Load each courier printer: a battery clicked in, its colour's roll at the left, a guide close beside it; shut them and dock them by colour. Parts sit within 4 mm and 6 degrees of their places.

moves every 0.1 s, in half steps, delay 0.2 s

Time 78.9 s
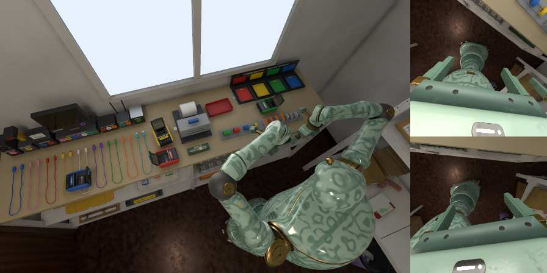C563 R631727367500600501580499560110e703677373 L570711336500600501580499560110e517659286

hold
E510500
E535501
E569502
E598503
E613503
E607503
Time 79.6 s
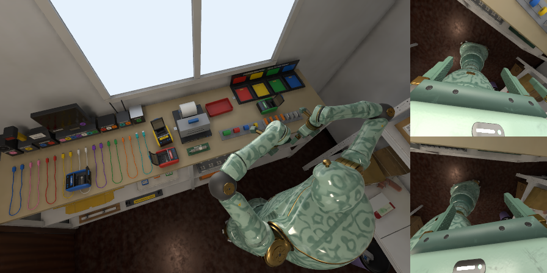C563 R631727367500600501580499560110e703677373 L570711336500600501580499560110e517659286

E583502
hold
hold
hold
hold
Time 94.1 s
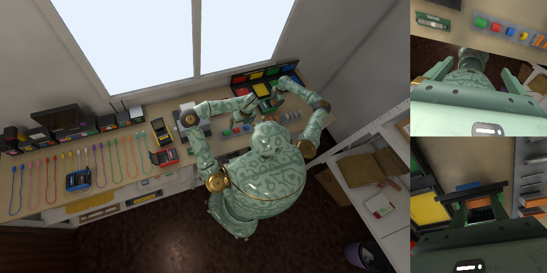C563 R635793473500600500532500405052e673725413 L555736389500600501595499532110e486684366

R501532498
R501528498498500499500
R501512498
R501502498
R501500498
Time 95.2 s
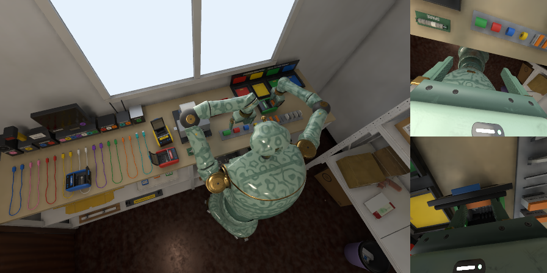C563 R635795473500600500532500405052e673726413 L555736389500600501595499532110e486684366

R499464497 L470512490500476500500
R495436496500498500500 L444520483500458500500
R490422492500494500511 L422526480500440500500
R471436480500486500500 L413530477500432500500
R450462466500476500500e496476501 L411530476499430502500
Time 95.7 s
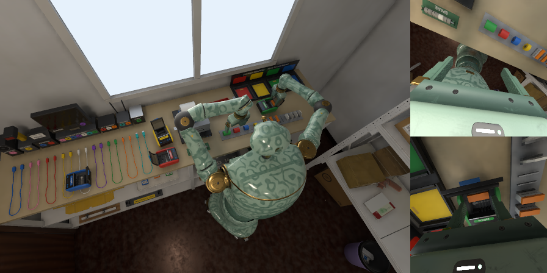C563 R634786473501600500533500405057e674723412 L546739387500600500584500554110e480686364

R422486448500462500500 L411532476499428502500
R402500433500452500500 L409532476499428502500
R392508427500448500500 L409532476499428502500
R390510427497446501500 L411530476499428502500
R390510427497444501500 L409532476499428502500
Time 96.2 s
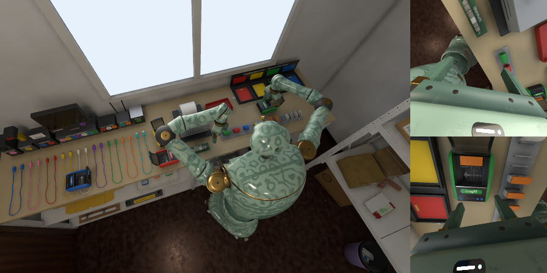C563 R616780461501600501560500420068e672718413 L521748381500600500532500595110e459694350

R390510425499446502500 L408532477499428502500
R390510425499446502500 L410532478501430503500
R390508427500446500500 L411530476501430503500
R390508427500446500500 L412530479499430502500
R392508427497446501500 L418528481499436502500
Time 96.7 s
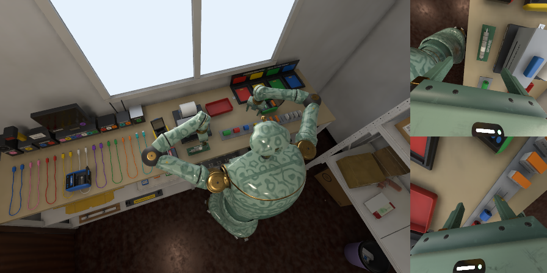C563 R586782441501600500592499460068e658718420 L497757375500600500466500594110e444705329

R392510427497446501500 L437522485499450502500
R393510428499448502500 L457514490499466502500
R398508432499450502500 L479506495499482502500
R410506440499456502500
R436504457499470502500
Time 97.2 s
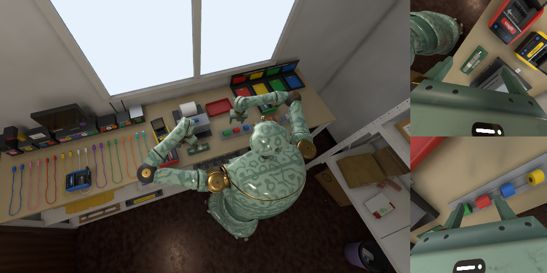C563 R559785423501600500600499505068e631720425 L480763371500600500428501570110e439715312

R462502476499482502500
R484500490499492502500
R497500497
hold
hold
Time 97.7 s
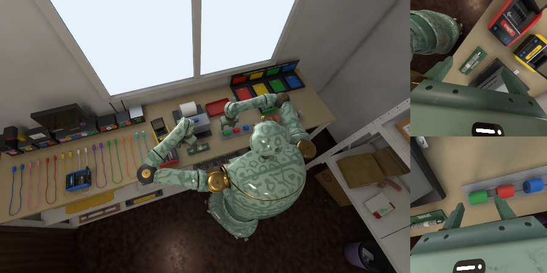C563 R544786413501600500595499530068e615722423 L480763371500600499426500568110e439715312

hold
R501516490500498500500
R502532482
R503540484
R503540492e498534499
R501528496
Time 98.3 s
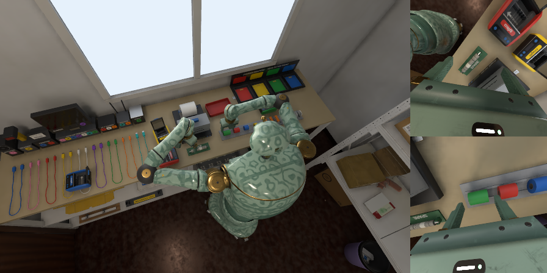C563 R544791411501600500595500531068e615724424 L480763371500600499427500568110e439715312

R501514498
hold
R500500500
R500498500502500501475
hold
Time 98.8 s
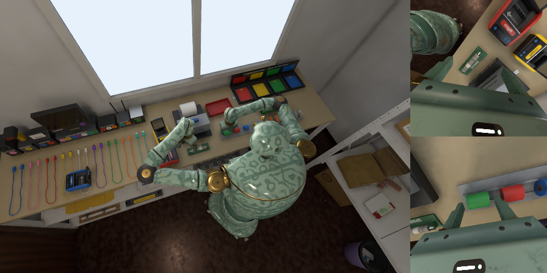C563 R544796410501600499595500531068e615729423 L480763371500600499427500568110e439715312

R501500498500500500500
hold
hold
R500500500500500500493
R500500500500500500504
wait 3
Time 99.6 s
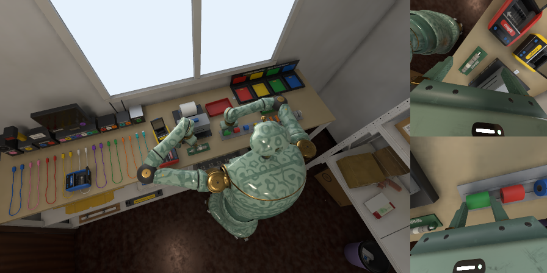C563 R544796410501600500595500531050e615729423 L480763371500600499427500568110e439715312

hold
R501484498
R501462498
R500432500
R502410501
R512408508500506500500
R526424517500514500500
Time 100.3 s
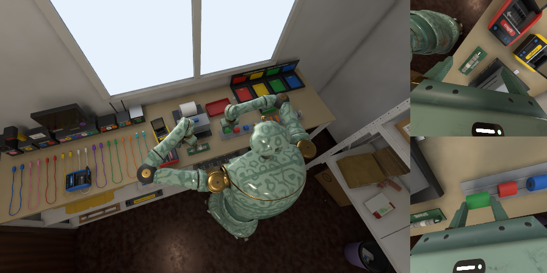C563 R544786410500600500595500531050e615724423 L480763371500600499427500568110e439715312

R552454539500528500500
R578482558499542497500e583486505
R596498571498552499500e596500503
R605502576501558498500e601498496
R607502578501560498500
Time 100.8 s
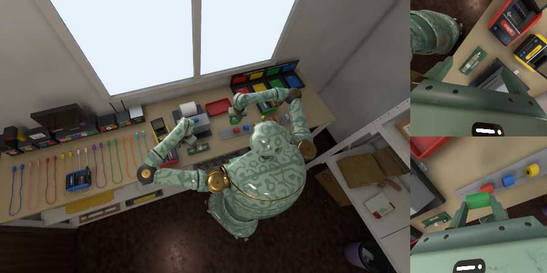C563 R557772420500600500600500506050e627712423 L480763371500600499427500568110e439715311

R605502578501558498500
R604502579501558498500
R604502580501558498500
R607504578501558498500
R605502578501558498500
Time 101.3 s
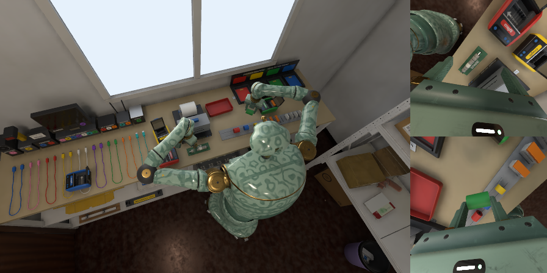C563 R586773442500600499588499453050e653712420 L480763371500600500427500568110e439715311

R604502580503558499500
R603504577503558499500
R598510573501554498500
R584516564501546498500
R557520545503532499500
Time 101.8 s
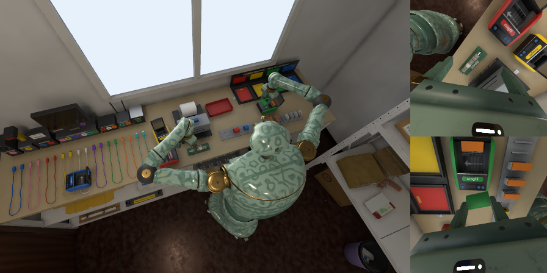C563 R614774463500600500551500414050e667714415 L480763371500600499427500568110e439715311

R530518523503518499500
R512510508
R503504503500502500500
R500500500
hold
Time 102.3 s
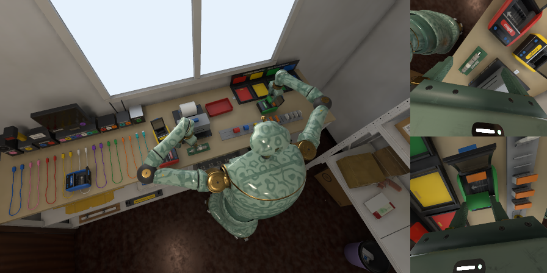C563 R625778471501600500532500405050e670716414 L480763371500600499427500568110e439715312

hold
R508512501
R516530503
R514548503
R506558500
R501556498
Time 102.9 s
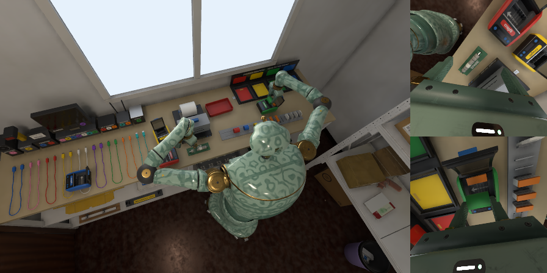C563 R627782472501600500532500405050e670718414 L480763371500600499427500568110e439715312

R499544497
R501530498
R501518498
R500508500
hold
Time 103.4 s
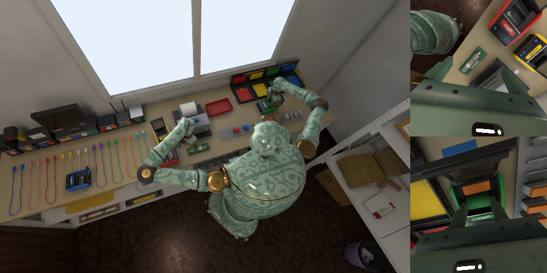C563 R627795472501600500532499405050e670724415 L480763371500600499427500568110e439715312

hold
R501500498500502500510
R501500498500502500503
R500492500500500500500
R500478500
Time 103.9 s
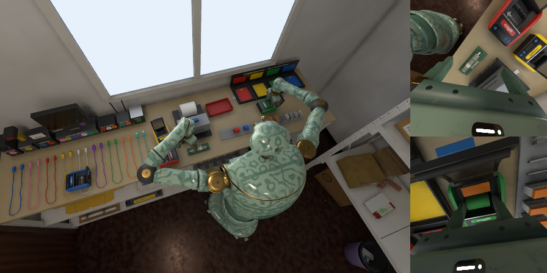C563 R627796472501600500531500405057e670724415 L480763371500600499427500568110e439715312

R503452499500498500500
R507424498500494500500
R519408494500484500471
R537404489500468500500
R558422484500454500500
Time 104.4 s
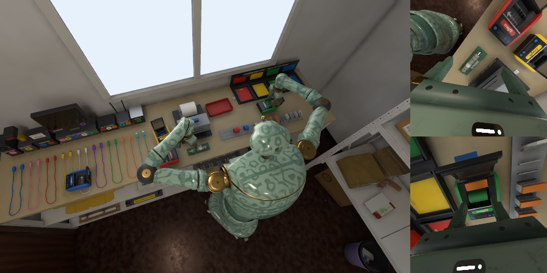C563 R628786472501600500533500406053e671721414 L480763371500600499427500568110e439715312

R573452478500442500500
R584478476500432500500
R591492476500428500500
R593498474498426499500
R593500474498424499500
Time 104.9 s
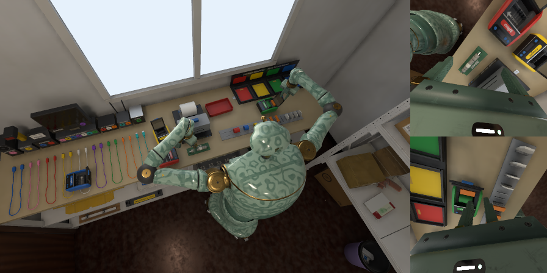C563 R646769467500600501575500434024e682718405 L480763371500600499427500568110e439715312

R593510474500426500500
R591526474500428500500
R586542476500430500500
R577558479501436498500
R561556483501450498500
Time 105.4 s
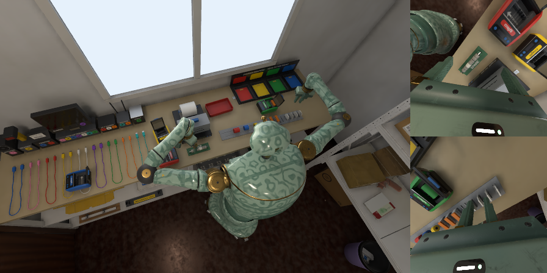C563 R671773460500600500600500497024e694724392 L480763371500600499427500568110e439715311

R540540488500468500500
R521520494500484500500
L498500499
hold
hold
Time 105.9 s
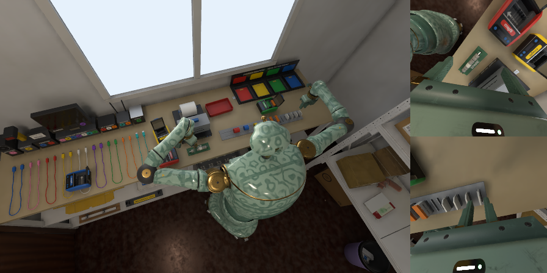C563 R683784457500600499595500530024e699727386 L480763371500600499427500568110e439715311

hold
hold
R502516488500498500500
R505532479
R506540481
R504540489
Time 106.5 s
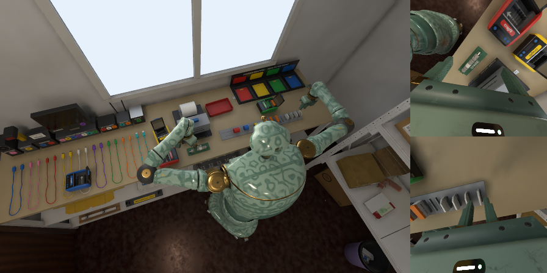C563 R683786455501600499595500530024e699727385 L479763371500600499427500568110e439715311

R502528494
R501514498
hold
hold
R498498499502500501476
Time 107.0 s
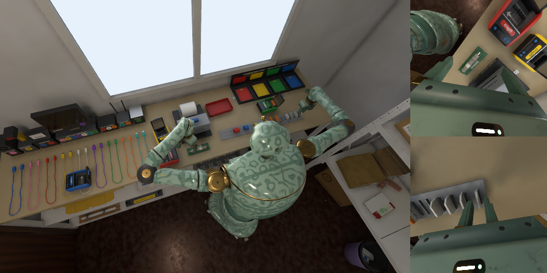C563 R684794453500600499595500531024e700729383 L479763371500600499427500568110e439715311

hold
R501498498500500500500
hold
R500500500
hold
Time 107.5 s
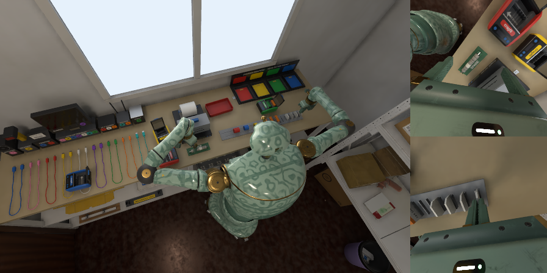C563 R684794453500600500595500531003e700729383 L479763371500600499427500568110e439715311

hold
R501484498
R501464498
R500432500
R497406501500502500500
R485392501500512500500
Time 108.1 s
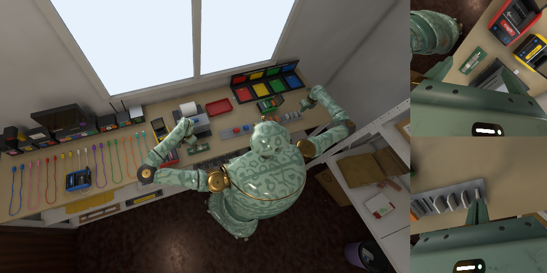C563 R684788453500600500595500531003e701728382 L479763371500600499427500568110e439715311

R469390504498524499500
R441402512498546499500
R416420518498566499500
R403450520498576499500
R401476519500578500500
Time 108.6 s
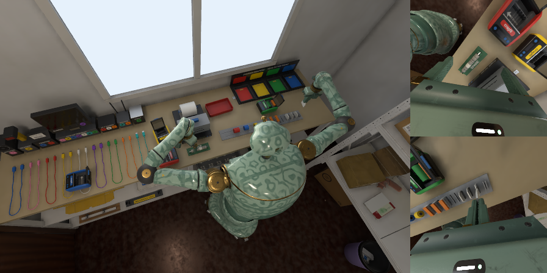C563 R675761455500600500600500505003e698724387 L479763371500600499427500568110e439715311

R403490518500578500500
R403496518500578500500
R403500518500578500500
R405504519501576503500
R417520514501566503500
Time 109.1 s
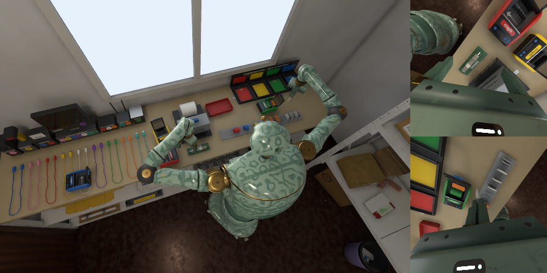C563 R648756461501600499578499438003e688718400 L479763371500600499427500568110e439715312

R433540511500556500500e464470524 Le502500501
R453566509500542500500
R468580508502530501500
R480572504501518503500
R491546501501508503500
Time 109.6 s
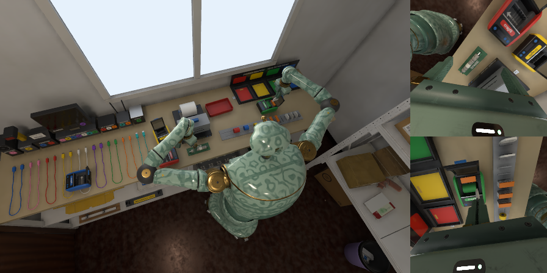C563 R630767464501600500537499407003e677713408 L479763371500600499427500568110e439715311

R496520499500504500500
hold
R501500498500500500500
hold
hold
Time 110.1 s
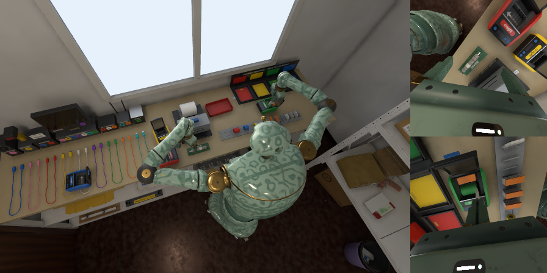C563 R627776465501600500531499405003e675717410 L479763371500600499427500568110e439715311

R500498500
R500498500
hold
R503502499
R509516499
R515532501
R512542502
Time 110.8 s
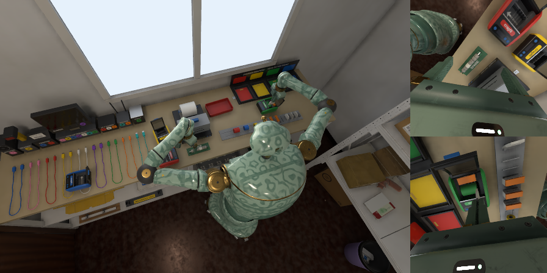C563 R628776465501600500531500405003e676717410 L479763371500600499427500568110e439715311

R506544500
R502534501
R499520502
R497522501
R500530500
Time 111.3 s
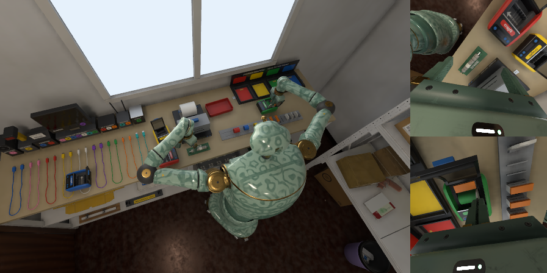C563 R630787465501600500531499405003e677722410 L479763371500600499427500568110e439715311

R501522498
hold
hold
hold
R503512499
R503520499
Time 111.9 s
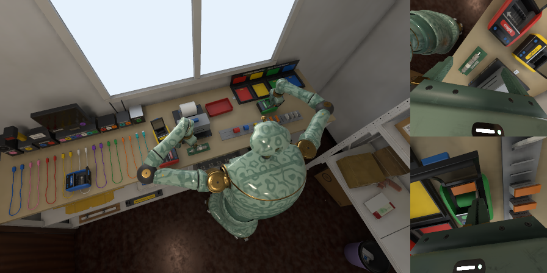C563 R629791465500600500531500405003e676724411 L479763371500600499427500568110e439715311

R503518499
R503510499500500500510
R503506499500500500509
hold
hold
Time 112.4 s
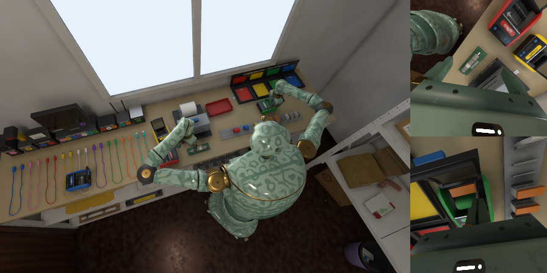C563 R629794465500600500531500405011e676725411 L479763371500600499427500568110e439715311

R500500500
R500488500
R500472500
R501446504
R502428511500500500532
R505420523
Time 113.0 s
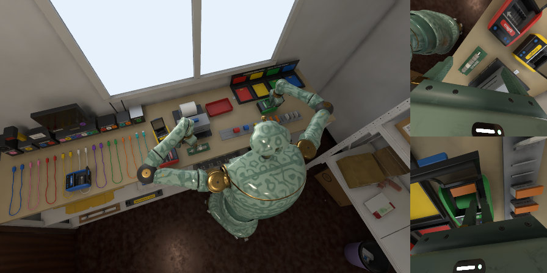C563 R630791465500600500531500405012e676724411 L479763371500600499427500568110e439715311

R506426532
R504446527
R502470518
R502486507
hold
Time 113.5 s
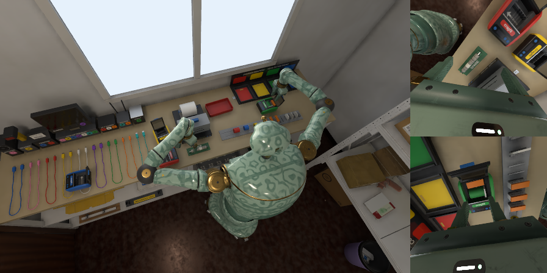C563 R630773471500600500531500405044e673717412 L479763371500600499427500568110e439715311

R500498500
hold
hold
hold
R521500505
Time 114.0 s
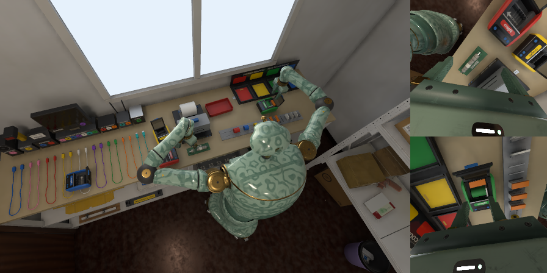C563 R631771472500600500531500405044e672716412 L479763371500600499427500568110e439715311

R546498513
R575496521
R590498526
R580504525
R557514517
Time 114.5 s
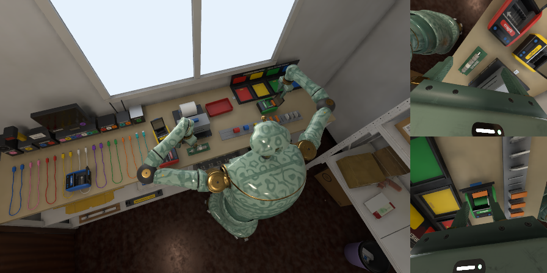C563 R642771476500600500531500405044e674717411 L479763371500600499427500568110e439715311

R527530507
R501542498
R470532490
R447514482
R434504478e492488504
